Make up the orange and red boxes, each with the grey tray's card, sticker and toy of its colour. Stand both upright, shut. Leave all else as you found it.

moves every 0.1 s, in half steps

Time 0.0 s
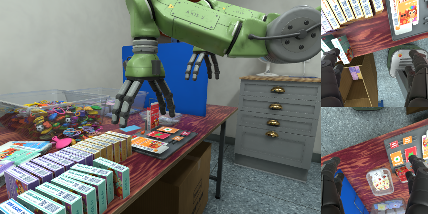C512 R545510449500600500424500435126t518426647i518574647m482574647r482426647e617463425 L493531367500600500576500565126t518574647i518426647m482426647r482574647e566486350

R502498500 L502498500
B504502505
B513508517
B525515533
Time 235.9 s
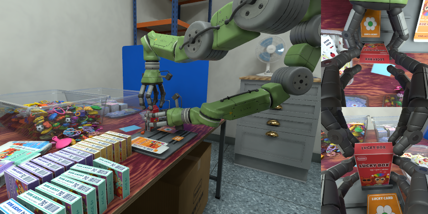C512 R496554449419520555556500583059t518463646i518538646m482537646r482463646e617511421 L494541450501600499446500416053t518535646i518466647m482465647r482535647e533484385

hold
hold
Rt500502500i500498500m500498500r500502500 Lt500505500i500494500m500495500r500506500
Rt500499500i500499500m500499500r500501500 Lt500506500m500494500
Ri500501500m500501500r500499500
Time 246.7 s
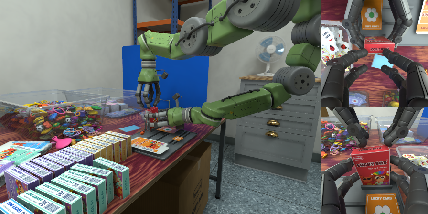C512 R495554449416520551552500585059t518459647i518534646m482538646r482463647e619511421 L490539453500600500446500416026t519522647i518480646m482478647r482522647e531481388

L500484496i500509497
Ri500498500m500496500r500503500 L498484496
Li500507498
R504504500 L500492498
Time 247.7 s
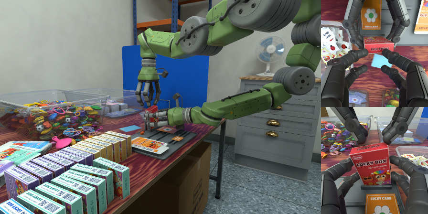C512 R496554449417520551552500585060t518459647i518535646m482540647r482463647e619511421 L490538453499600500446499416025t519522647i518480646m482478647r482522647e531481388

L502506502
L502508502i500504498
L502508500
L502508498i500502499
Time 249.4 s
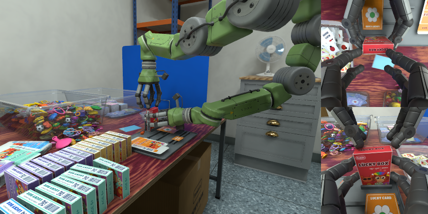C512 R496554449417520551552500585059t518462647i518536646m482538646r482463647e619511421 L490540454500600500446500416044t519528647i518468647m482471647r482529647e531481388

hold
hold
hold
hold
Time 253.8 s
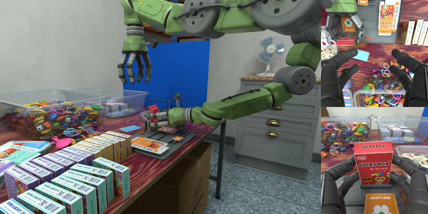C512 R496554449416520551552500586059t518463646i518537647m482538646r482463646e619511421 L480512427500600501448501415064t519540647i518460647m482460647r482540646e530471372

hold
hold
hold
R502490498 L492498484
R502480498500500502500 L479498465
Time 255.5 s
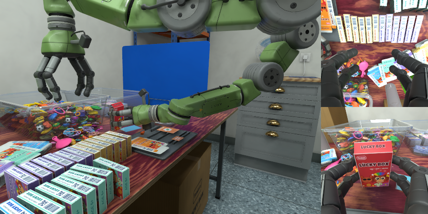C512 R461549429411518542543502590059t518463646i518537647m482537646r482463646e588508415 L443518371501600501448501415064t519540647i518460647m482460647r482540646e515473350

R490530494 L491500480
R500524500
R504518500
R502510500
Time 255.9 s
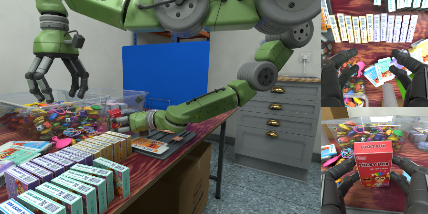C512 R460554428411519542543501590059t518463646i518537647m482537646r482463646e583507414 L441518369500600501448501415064t519540647i518460647m482460647r482540646e514473349

R502506500
hold
hold
L502498502
hold
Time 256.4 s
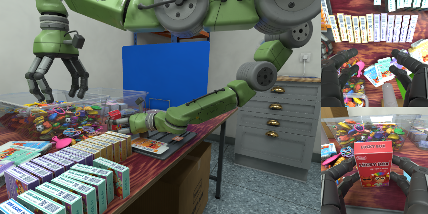C512 R460555428411519542543501590059t518463646i518537647m482537646r482463646e583507414 L441518369500600500448500415064t519540647i518460647m482460647r482540646e514473349

hold
hold
R502498502 L504498502
R504496502
R504496502 L504498502
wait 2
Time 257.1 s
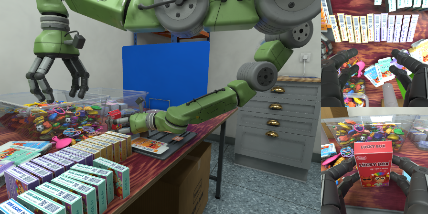C512 R460555428411519542543501590059t518462647i518537647m482538646r482463646e583507415 L441518369500600500448500415064t519540647i518460647m482460647r482540646e514473349

hold
Rt500502500i500497500m500497500r500503500
Rt500501500i500499500m500499500r500501500
Rt500499500i500501500m500501500r500499500
Rt500498500i500502500m500502500r500498500
Rt500497500i500502500m500502500r500497500
Rt500497500i500503500m500503500r500497500
Rt500492500i500509500m500508500r500492500
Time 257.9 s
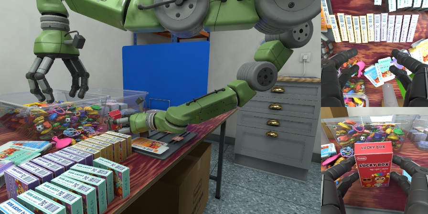C512 R460555428411519542543501590065t518459647i518540647m482541646r482460646e583507415 L441518369500600500448500415064t519540647i518460647m482460647r482540646e514473349

Rt500490500i500511500m500510500r500489500
Rm500509500r500491500
Rm500505500
hold
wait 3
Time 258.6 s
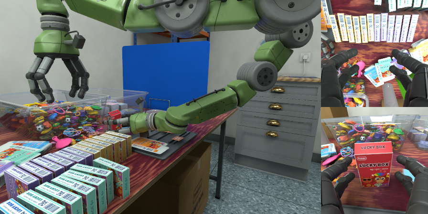C512 R460555428411519542543501590085t518450647i518550647m482550647r482450646e583507415 L441518369500600500448500415064t519540647i518460647m482460647r482540646e514473349

R508498498
R516496494
R526490489
R538482483
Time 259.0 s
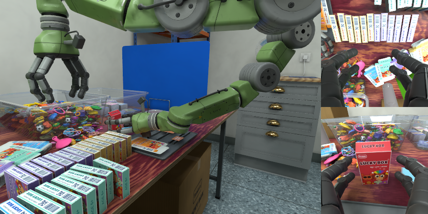C512 R463554427411519542543501590085t518450647i518550647m482550647r482450646e587508415 L441519369500600500448500415064t519540647i518460647m482460647r482540646e514473349

R546468481
R546448481
R540434481496500494500
R538432481490502484500
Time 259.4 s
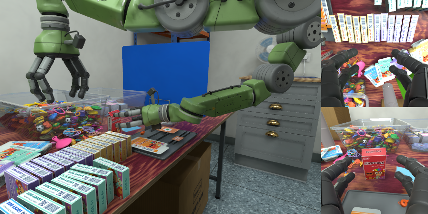C512 R472545423412521541543502590085t518450647i518550647m482550647r482450646e599509416 L441518369500600500448500415064t519540647i518460647m482460647r482540646e514473349

R539442477485506472500
R543458471477508457500
R545472467471508447500
R545478465469506441500
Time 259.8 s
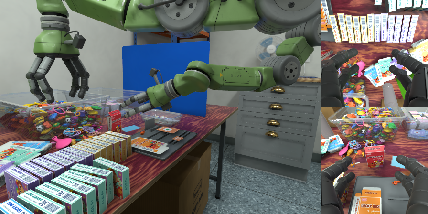C512 R481536417424551540547503588085t518450647i518550647m482550647r482450646e602502416 L441518369500600500448500415064t519540647i518460647m482460647r482540646e514473349

R543484465470506439500
R541492465470506437500
R537508465468506437500
R531524467468506437500
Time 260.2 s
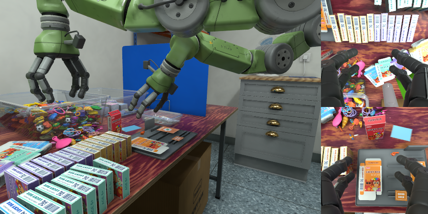C512 R490536409455586526551500586085t518450647i518550647m482550647r482450646e592492414 L441518369500600500448500415064t519540647i518460647m482460647r482540646e514473349

R525540469470504439500
R521550473471504443500
R517546478477502453500
R512532484483502468500
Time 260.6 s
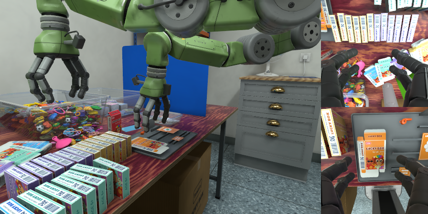C512 R496546402493599508552496585085t518450647i518550647m482550647r482450646e576486412 L441519369500600500448500415064t519540647i518460647m482460647r482540646e514473349

R508518490488502482500
hold
hold
hold
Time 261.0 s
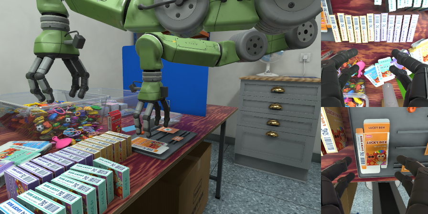C512 R497549400502600503552496585085t518450647i518550647m482550647r482450646e572484412 L441518369500600500448500415064t519540647i518460647m482460647r482540646e514473349

R502498502500500500500
hold
hold
R502510500
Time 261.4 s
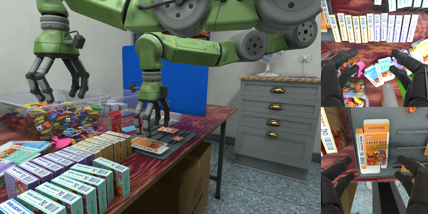C512 R497549401502600503552496585085t518450647i518550647m482550647r482450646e571484412 L441519369500600500448500415064t519540647i518460647m482460647r482540646e514473349

R502522500
R500536498
R498544498
R498544500502500500500
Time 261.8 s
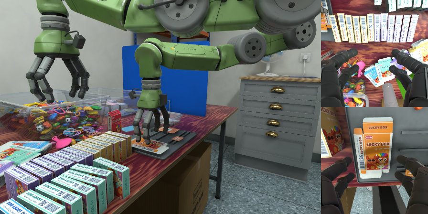C512 R496556400502600503552496585085t518450647i518550647m482550647r482450646e570486412 L441518369500600500448500415064t519540647i518460647m482460647r482540646e514473349

R500536500
R502522500
R504514500
R506506504
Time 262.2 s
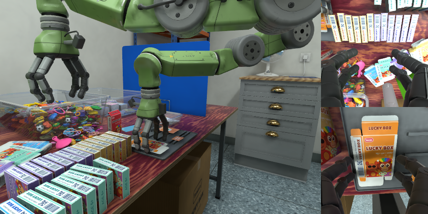C512 R496562400503600504552495585085t518450647i518550647m482550647r482450646e570488412 L441518369500600500448500415064t519540647i518460647m482460647r482540646e514473349

R506502506500500500500
R508500510502500498500
R510500512
R510500512
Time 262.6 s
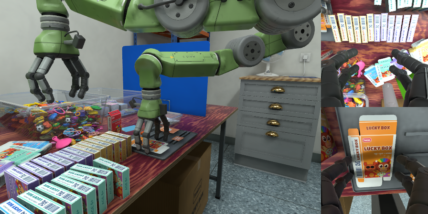C512 R497562402503600505552494585085t518449647i518550647m482550647r482445646e570488412 L441518369500600500448500415064t519540647i518460647m482460647r482540646e514473349

R510500514502500500500r500506501
R508500512t500501500r500507501
R504500508r500509501
R494500510r500511501
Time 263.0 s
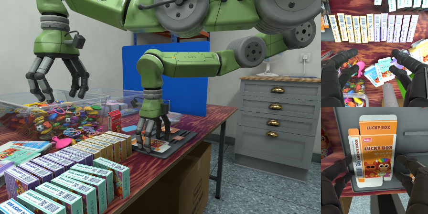C512 R498562403503600505552494585085t518450646i518550647m482550647r482444646e571489413 L441518369500600500448500415064t519540647i518460647m482460647r482540646e514473349

R482500512r500511501
R476500515t500503500i500494500m500494500r500508501
R478502517498500502500t500507500i500487500m500486500r500513501
R486504514496500504500t500510500i500482499m500481499r500518500
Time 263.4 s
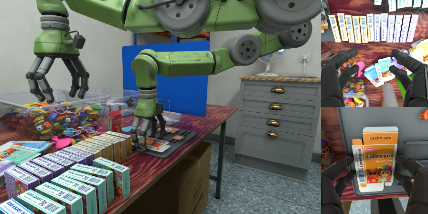C512 R493562406503600504552495585076t518453647i518546647m482545647r482448647e567487414 L441518369500600500448500415064t519540647i518460647m482460647r482540646e514473349

R496504510494500506500t500504500i500493500m500492500r500511500
R504504508494500504500t500494500i500508500m500509500r500497500
R506504504496500502500r500493500
R504502502498500502500
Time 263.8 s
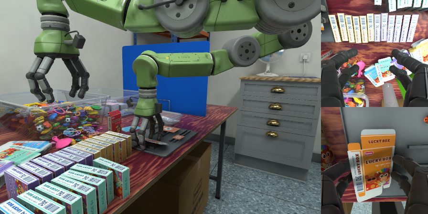C512 R492563407500600500552500585073t518456647i518545647m482544647r482450647e568488415 L441518369500600500448500415064t519540647i518460647m482460647r482540646e514473350

Rt500494500r500501500
hold
hold
R500498496t500495500m500501500r500501500
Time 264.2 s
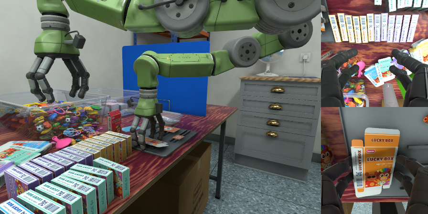C512 R492563408500600500553500585078t518455647i518549647m482549647r482450647e568489416 L441518369500600500448500415064t519540647i518460647m482460647r482540646e514473349

R500496498t500493500i500502500m500503500r500499500
R502494498500498500500t500490500i500506500m500506500r500495500
R502492498t500488500i500508500m500508500r500493500
hold
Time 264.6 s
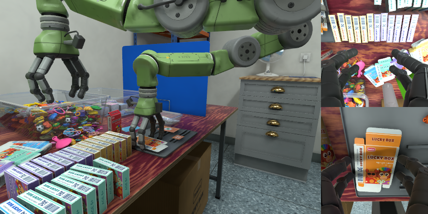C512 R492562407500600500552500585092t518446647i518554647m482554647r482446647e568488415 L441519369500600500448500415064t519540647i518460647m482460647r482540646e514473349

R502496500
hold
hold
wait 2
R502500502t500507500i500496500m500495500r500504500
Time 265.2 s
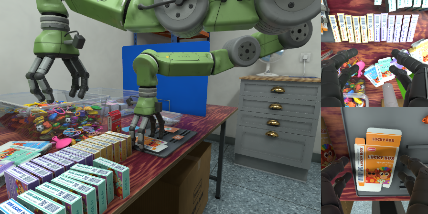C512 R492562407500600500552500586098t518443647i518557647m482557647r482443647e568488415 L441518369500600500448500415064t519540647i518460647m482460647r482540646e514473349

R502500504
R502500506i500496500m500495500r500504500
R504500506t500499500i500500499m500499500r500500499
R506500506t500506500i500486500m500486500r500514500
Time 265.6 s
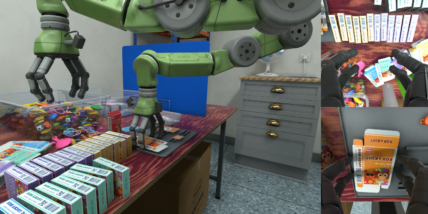C512 R492562408500600500552500585089t518448647i518553646m482552647r482447646e568488416 L441518369500600500448500415064t519540647i518460647m482460647r482540646e514473349

R508500508t500498500i500498500m500498500r500502500
R508500508t500503500i500491500m500492500r500509500
R508500508t500498500i500504500m500505500r500497500
R506498508i500503500
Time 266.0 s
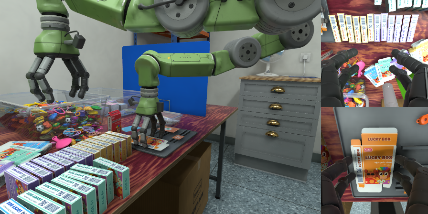C512 R493562410500600500552500585082t518450647i518548647m482547647r482451647e570489416 L441518369500600500448500415064t519540647i518460647m482460647r482540646e514473349

R506500506i500505500m500505500r500497500
Ri500502500m500502500
R502502502
R502502500
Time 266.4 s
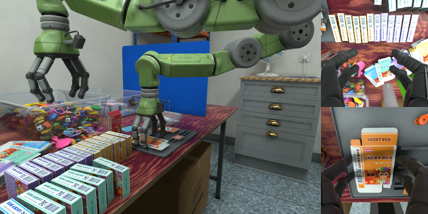C512 R493563410500600500552500585085t518450647i518551647m482550647r482449647e570489417 L441518369500600500448500415064t519540647i518460647m482460647r482540646e514473349

Rr500501500
hold
hold
R502498500500502500500t500501500
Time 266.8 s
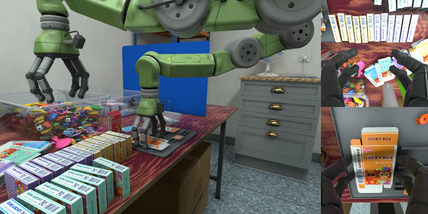C512 R493563410500600500552500585085t518450647i518551647m482550647r482450647e570489417 L441518369500600500448500415064t519540647i518460647m482460647r482540646e514473349

Rt500502500i500498500m500498500r500503500
R500498500
R500500498
R500498498502500500500i500498500m500498500r500502500
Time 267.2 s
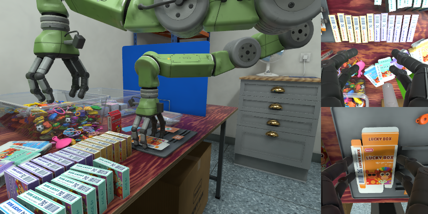C512 R493563410500600500553500585082t518451647i518549647m482549647r482452646e569489417 L441518369500600500448500415064t519540647i518460647m482460647r482540646e514473349

Rt500501500
R502496500502500500500
R502498500502500498500
R502496500506500496500
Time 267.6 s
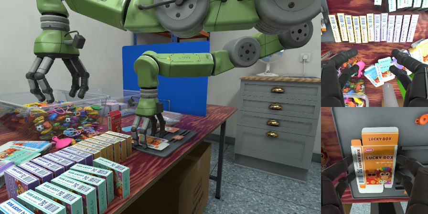C512 R493563410501600502553498585081t518452647i518549647m482549647r482452646e569489416 L441518369500600500448500415064t519540647i518460647m482460647r482540646e514473349

R502494500508500496500
R502494498508500494500
R500494498508500494500
R500494498508500496500
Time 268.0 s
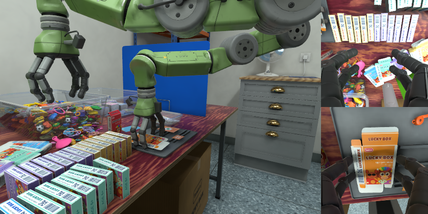C512 R493562410505600508552490585081t518452647i518549647m482549647r482452646e566486414 L441518369500600500448500415064t519540647i518460647m482460647r482540646e514473349

R502496498506500498500
hold
hold
hold
Rt500504500i500494500m500495500r500506500
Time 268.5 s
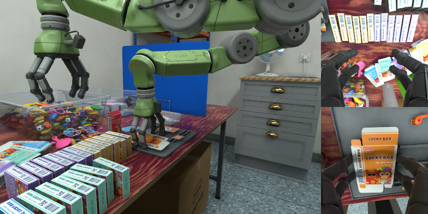C512 R493562410506599510552488584081t518452647i518549647m482549647r482452646e565486414 L441518369500600500448500415064t519540647i518460647m482460647r482540646e514473349

Rm500494500r500507500
Rt500505500i500493500m500493500r500507500
R502498500t500505500i500493500m500493500r500507500
R502498500502500498500t500505500i500494500m500494500r500506500
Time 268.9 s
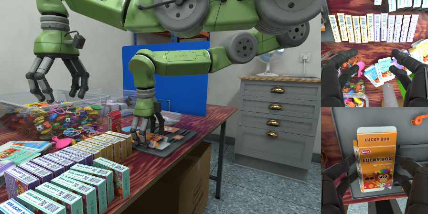C512 R493562409506599510552488584070t518456647i518543647m482543647r482457646e565486414 L441518369500600500448500415064t519540647i518460647m482460647r482540646e514473349

Rt500498500i500503500m500503500r500496500
R502496500502500498500
Rt500496500r500494500
R502498500r500498500
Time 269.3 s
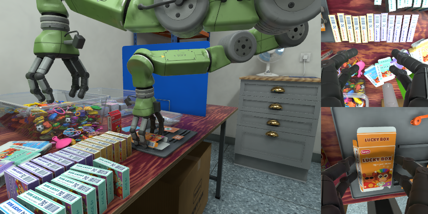C512 R493561409507599511552486584074t518455647i518545647m482545647r482454647e564485413 L441518369500600500448500415064t519540647i518460647m482460647r482540646e514473349

hold
hold
hold
R502496500502500500500
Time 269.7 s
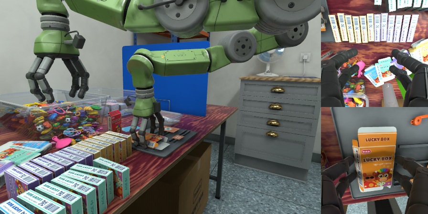C512 R493561409507599511552486584075t518454647i518545647m482545647r482454647e564485413 L441518369500600500448500415064t519540647i518460647m482460647r482540646e514473349

R502496498504500498500
hold
hold
R502498500
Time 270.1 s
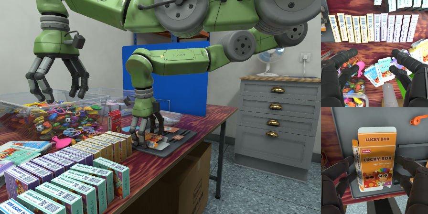C512 R493561409508599513552484584075t518454647i518545647m482545647r482454647e563484412 L441518369500600500448500415064t519540647i518460647m482460647r482540646e514473349

hold
hold
hold
hold
R502500498502502498500t500504500i500494500m500494500r500506500
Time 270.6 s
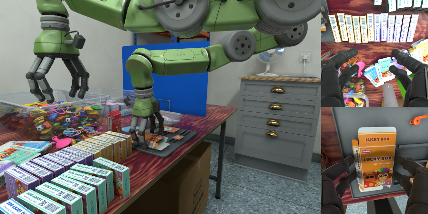C512 R493561409508599513552484584075t518454647i518545647m482545647r482454647e563484412 L441518369500600500448500415064t519540647i518460647m482460647r482540646e514473349

R500498498504502498500t500502500i500498500m500498500r500502500
R500496496504500498500i500498500m500498500r500502500
R500496496504498498500t500506499i500492499m500492499r500508499
R500498498504500498500t500510499i500486499m500487499r500514499
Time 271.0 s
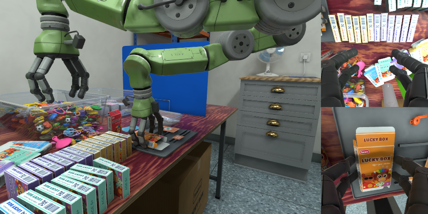C512 R492561408510598516552481583069t518457647i518542647m482542647r482457646e561483411 L441518369500600500448500415064t519540647i518460647m482460647r482540646e514473349

R500498498504500498500t500501500i500501500m500501500r500501500
Rt500500501i500499500m500499500r500502500
Rt500501500i500497500m500496500r500504500
Rt500499500i500503500m500503500r500497500
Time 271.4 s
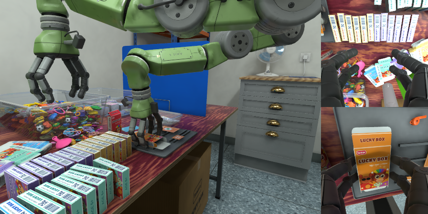C512 R492561408511598518552479583060t518461647i518537646m482537646r482463646e559482410 L441518369500600500448500415064t519540647i518460647m482460647r482540646e514473349

Rt500497500i500505500m500505500r500495500
Ri500506500m500507500r500494500
Rm500503500r500497500
hold
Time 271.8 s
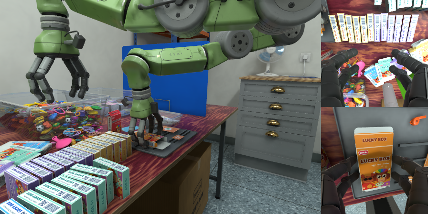C512 R492561408511598518552479583067t518458647i518541646m482542647r482458646e559482410 L441518369500600500448500415064t519540647i518460647m482460647r482540646e514473349

hold
hold
hold
hold
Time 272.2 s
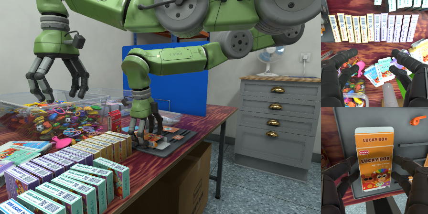C512 R492561408511598518552479583068t518458647i518542646m482542647r482458646e559482410 L441518369500600500448500415064t519540647i518460647m482460647r482540646e514473349

hold
hold
hold
hold
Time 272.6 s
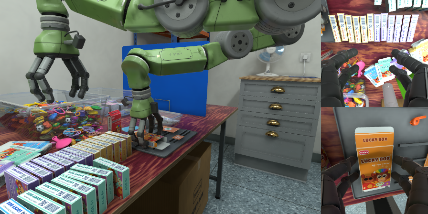C512 R492561408511598518552479583068t518458647i518542646m482542647r482458646e559482410 L441518369500600500448500415064t519540647i518460647m482460647r482540646e514473349

hold
hold
hold
hold
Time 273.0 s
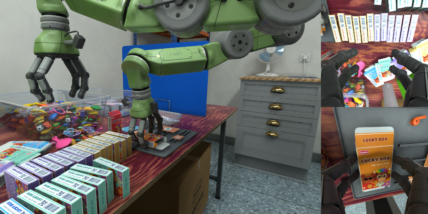C512 R492561408511598518552479583068t518458647i518542646m482542647r482458646e559482410 L441518369500600500448500415064t519540647i518460647m482460647r482540646e514473349

hold
hold
hold
hold
